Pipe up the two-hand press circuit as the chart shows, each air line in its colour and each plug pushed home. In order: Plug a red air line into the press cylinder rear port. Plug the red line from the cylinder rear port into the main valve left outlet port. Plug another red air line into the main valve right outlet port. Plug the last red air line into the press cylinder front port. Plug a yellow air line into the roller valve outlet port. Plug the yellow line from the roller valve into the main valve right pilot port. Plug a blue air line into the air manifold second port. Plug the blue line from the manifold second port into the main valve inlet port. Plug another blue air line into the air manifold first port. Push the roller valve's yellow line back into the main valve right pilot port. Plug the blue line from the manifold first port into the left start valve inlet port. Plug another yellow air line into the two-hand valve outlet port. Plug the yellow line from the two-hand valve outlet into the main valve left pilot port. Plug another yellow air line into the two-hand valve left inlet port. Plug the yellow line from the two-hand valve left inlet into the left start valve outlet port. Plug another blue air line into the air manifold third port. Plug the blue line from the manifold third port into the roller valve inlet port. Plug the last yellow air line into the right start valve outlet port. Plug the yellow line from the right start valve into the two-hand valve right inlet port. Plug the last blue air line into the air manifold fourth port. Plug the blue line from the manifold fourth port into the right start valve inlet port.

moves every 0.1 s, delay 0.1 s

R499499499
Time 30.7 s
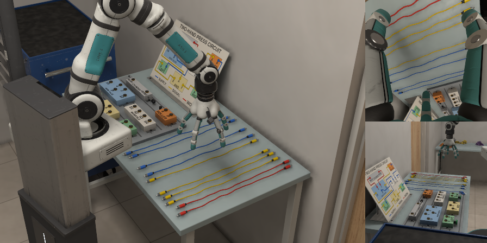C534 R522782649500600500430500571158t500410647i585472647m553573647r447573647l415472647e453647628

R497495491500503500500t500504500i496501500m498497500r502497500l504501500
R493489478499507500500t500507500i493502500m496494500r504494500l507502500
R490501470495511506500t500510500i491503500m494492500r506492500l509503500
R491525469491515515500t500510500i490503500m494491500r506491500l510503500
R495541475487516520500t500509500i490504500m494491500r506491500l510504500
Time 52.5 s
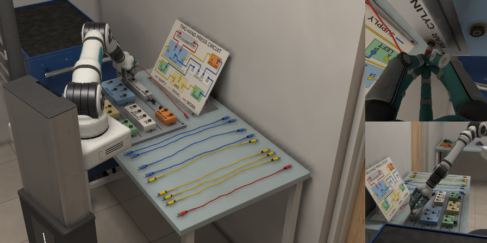C534 R440815829529577557433474569007t500488647i511497647m508510647r494508647l490497647e422713707

R500492497
R500489498
hold
hold
Rr502481489l508515492
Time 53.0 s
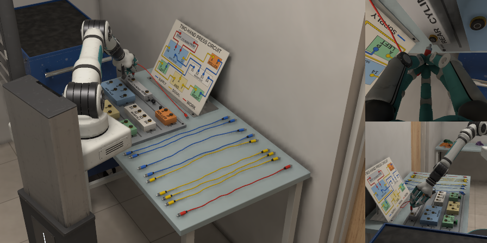C534 R440813829529577557433474569007t500487647i511497647m508510647r494508647l490496646e422711706

hold
R500498498500501500500
R500500496501502500500
R499503495502502501500l508515492
R499505499502501501500l508516492
R501505503r501482489l508516492
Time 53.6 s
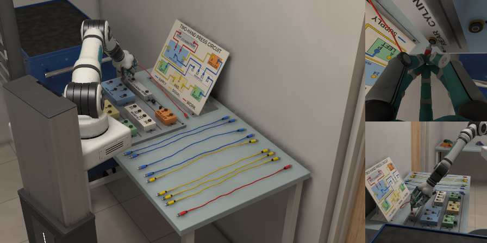C534 R440814828530576557435472571007t500487647i511497647m508510647r494508647l490496646e422711706

R501505501r501482490l508516493
R500505498
hold
hold
Rr502481489l509515492
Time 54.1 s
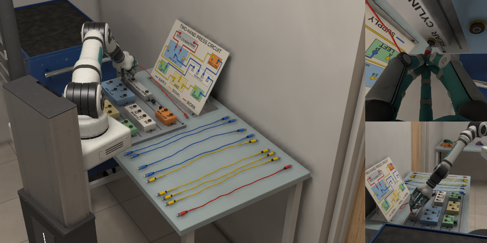C534 R440815830530576558435472570008t500488647i511497647m507510647r493509647l490497647e422713707

hold
hold
R500500496
R500496496
R500493497r503480488
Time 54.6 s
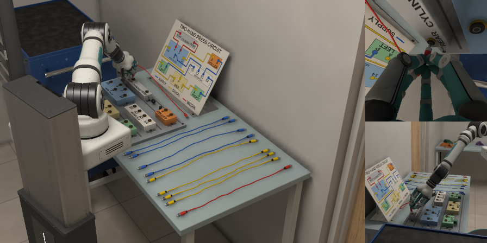C534 R440815829530576558435472570008t500488647i511497647m507510647r494509647l490497647e422712706

R501490498
hold
hold
Rl509514491
hold
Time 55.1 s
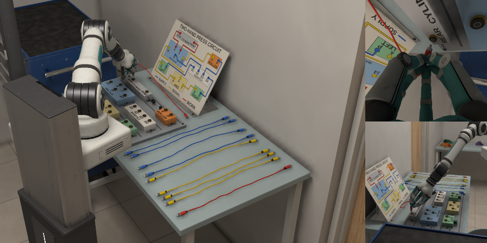C534 R440813829530576558435472570008t500488647i511497647m507510647r494509647l490497647e422710706

hold
hold
R498499494500503500500l508514492
R498501491500504501500
R499503496500503501500
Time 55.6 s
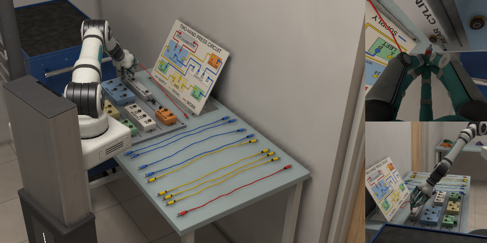C534 R440813828531576557437472572007t500488647i511497647m508510647r494508646l491497646e421710706

R500505502r502480489
R500506502
R500504499
R500502497
hold
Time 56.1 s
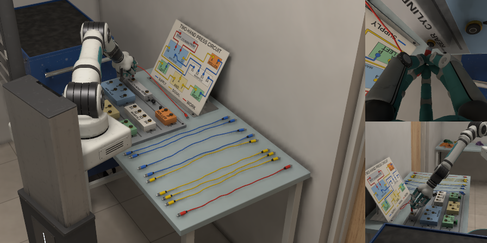C534 R440815829531576556438471573008t500488647i511497647m508510647r494508647l490497646e421713707

hold
R500497498
R500493498
R500490498
R500489498
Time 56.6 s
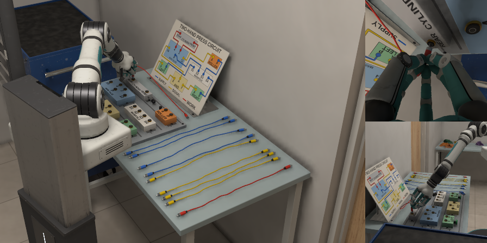C534 R440814829531577556438472573007t500488647i511497647m508510647r494508646l490497646e421711706

hold
R500497498
hold
hold
R499501495500502499500
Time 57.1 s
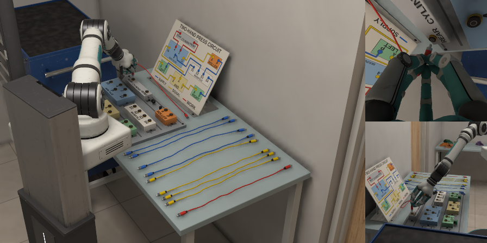C534 R440812828531577556438472573007t500488647i511497647m508510647r494508646l490497646e421710706

R498503493501504499500l508515493
R498505497
R500505503500501500500
R501505502
R501503498
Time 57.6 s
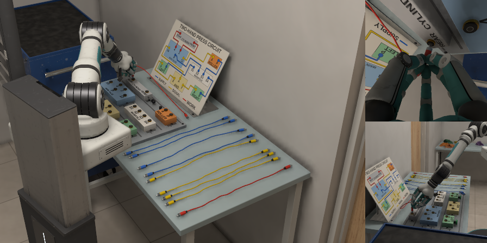C534 R439815828534576555441472576007t500488647i511497647m508510648r494508647l490497647e420713707

Rr502480489
R500501497
hold
R500501498
Rl508515492
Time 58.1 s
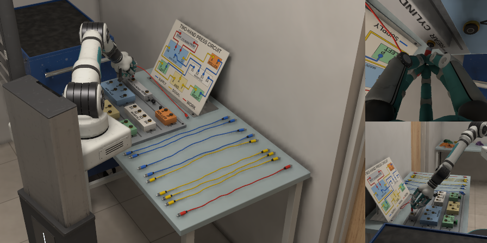C534 R439815828534576555441472576007t500488647i511497647m508510648r494508647l490497647e420713707

hold
hold
hold
hold
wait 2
R501500498495501503500
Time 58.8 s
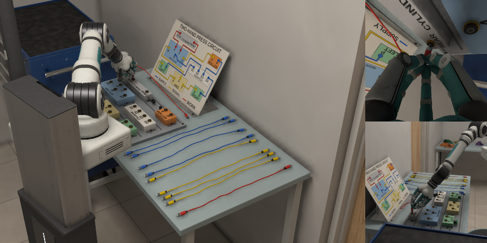C534 R439815828534576555441472576007t500488647i511497647m508510648r494508647l490497647e420713707

R502499498490501506500
R501499498488500507500
R501500498488500507500
R501500498489500507500r502480488
R501501498490500507500
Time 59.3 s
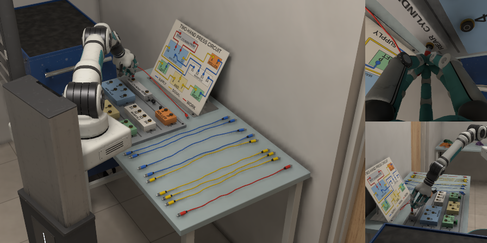C534 R440815828526588540444480581008t500488647i511497647m508510648r494508647l490497647e423723708

R500503497492499505500
R499505495496499503500
R500508495
R500509495
R500511495
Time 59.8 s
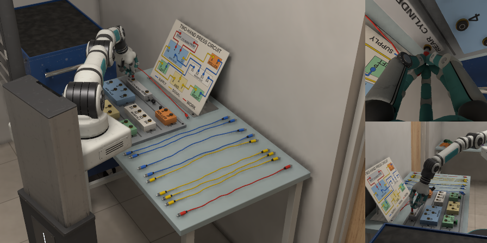C534 R439815828520592533445483581008t500488647i511497647m508510647r494509647l490497647e425733708

R501512494
R501512494
hold
R500506494
R500501495
